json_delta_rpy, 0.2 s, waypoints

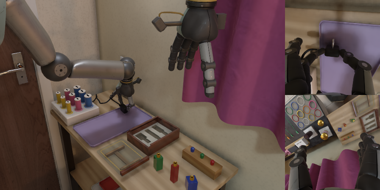R 529 -110 452, 0 0 -100, 0 100 0, 126, tips 0 -75 145, 23 74 147, 0 74 147, -23 74 147. L 486 482 46, -2 21 -98, 41 -89 -20, 34, tips 0 26 145, 23 -78 145, 0 -26 147, -23 -90 140. Base. Camera 283 -573 673, 24 85 -47, 96 -27 0

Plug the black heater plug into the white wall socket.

{"right": {"position": {"x": 0.1, "y": 0.1, "z": -0.2}, "rotation": {"roll": -0.1, "pitch": 0.1, "yaw": 0.0}, "index": {"index_x": 0.0, "index_y": -0.1, "index_z": 0.0}, "middle": {"middle_x": 0.0, "middle_y": -0.1, "middle_z": 0.0}, "ring": {"ring_x": 0.0, "ring_y": -0.1, "ring_z": 0.0}}, "left": {"position": {"x": -0.7, "y": 0.0, "z": 0.7}, "grip": 0.16, "thumb": {"thumb_x": 0.0, "thumb_y": -9.7, "thumb_z": -2.5}, "index": {"index_x": 0.0, "index_y": 0.3, "index_z": 0.2}, "middle": {"middle_x": 0.0, "middle_y": 15.9, "middle_z": -5.1}, "ring": {"ring_x": 0.0, "ring_y": 2.7, "ring_z": 1.6}}}
